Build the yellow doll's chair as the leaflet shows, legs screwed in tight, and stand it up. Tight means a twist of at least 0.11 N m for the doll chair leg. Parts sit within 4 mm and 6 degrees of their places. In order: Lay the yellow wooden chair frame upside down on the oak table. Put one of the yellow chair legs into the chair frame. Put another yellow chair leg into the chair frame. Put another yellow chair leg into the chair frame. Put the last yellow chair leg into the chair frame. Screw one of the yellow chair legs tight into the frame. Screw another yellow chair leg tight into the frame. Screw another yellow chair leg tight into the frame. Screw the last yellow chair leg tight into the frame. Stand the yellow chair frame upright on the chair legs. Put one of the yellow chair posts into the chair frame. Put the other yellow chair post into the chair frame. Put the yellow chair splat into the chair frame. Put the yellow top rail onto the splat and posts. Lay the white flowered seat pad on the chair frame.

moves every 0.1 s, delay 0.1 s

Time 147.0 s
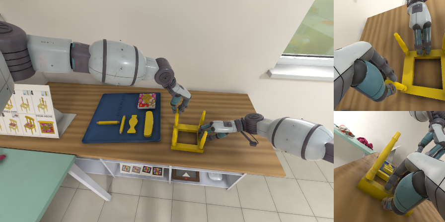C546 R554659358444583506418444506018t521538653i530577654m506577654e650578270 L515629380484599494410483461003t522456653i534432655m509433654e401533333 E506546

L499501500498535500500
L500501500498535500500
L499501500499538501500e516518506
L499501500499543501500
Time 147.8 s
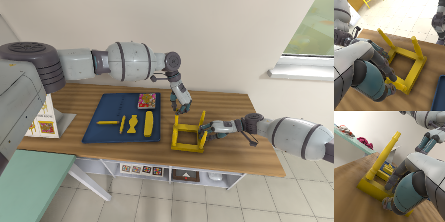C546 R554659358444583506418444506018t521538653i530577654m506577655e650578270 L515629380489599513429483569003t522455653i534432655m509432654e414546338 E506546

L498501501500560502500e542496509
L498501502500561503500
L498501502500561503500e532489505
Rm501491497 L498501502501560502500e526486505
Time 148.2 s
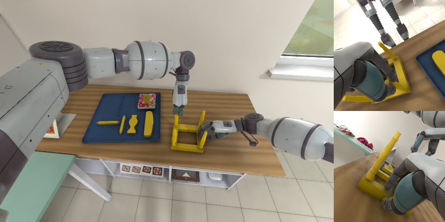C546 R554659358444583506418444506018t521538653i530577654m506578655e650578270 L515630380503598517507483598003t522455653i534432655m509432654e429546341 E506546

L499501503501557502500t499489497i498508497m500505498
L499501503501538502500t500496499i499503499m500502499
L500501502t500500499i500499500m500499500
Rm500490497 Lt500501500
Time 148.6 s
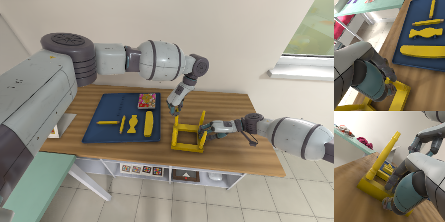C546 R554659358444583506418444507018t521538653i530577654m506578655e650578270 L515630380514598511573483566003t522456653i534432655m509432654e436541342 E506546

Li500499500
Lt500501500i500499500m500498500
Lt500502500i500497500m500496500
Lt500505500i500492500m500491500
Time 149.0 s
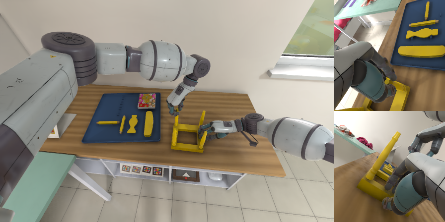C546 R554659358444583506418444507019t521538653i530577654m506578655e650578270 L515630380513598511575483564007t521458653i535430656m509431654e437541342 E506546

Rm501490496 L500501501i499492499m501491500
Lt500502500i499495499
L501501501500493500500i499499499m500499500e501499500
L501501501500471500500t500498500i500501500m500502500
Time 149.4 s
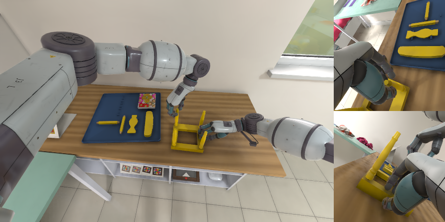C546 R554659358444583506418444507018t521538653i530577654m506577654e650578270 L515630380513598512574482565019t521462653i534423654m509422654e437541342 E506546

L501501502500451500500e490510499
L500502502500441500500
L501500501500439499500e474509496
L501500500500439499500
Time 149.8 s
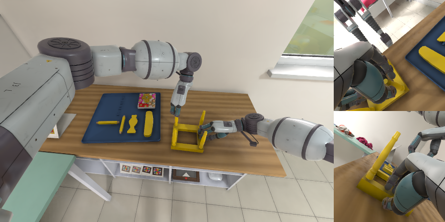C546 R554659358444583506418444507019t521538653i530577654m506578654e650578269 L514629380502598518515482597016t521460653i534423655m509424654e433544342 E506546

Rm500489496 L501500500500439499500e461503492
L500502500500440498500
Rm500489497 L500500500501442498500e455495489
L499501500501447498500
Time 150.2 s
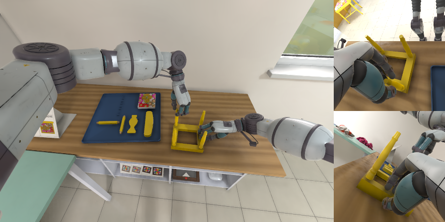C546 R554659358444583506418444507018t521538653i530577654m506578654e650578270 L514630380487598513435481573016t521460653i534424655m509424654e419546339 E506546

L500500500500451498500e466487490
L500501500500455498500
L500501501501459498500e478481492
L499501501501463499500m499501500e485476494
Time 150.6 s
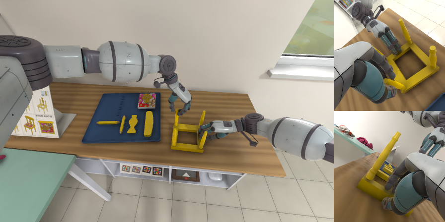C546 R554659358444583506418444506018t521538653i530577654m506578655e650578270 L514629380482598502403482515016t521460653i534424655m509423654e406541335 E506546

L499500501501464499500e492469496
L500501500501465499500
L501501501501467499500
L501501501501467499500e496495498
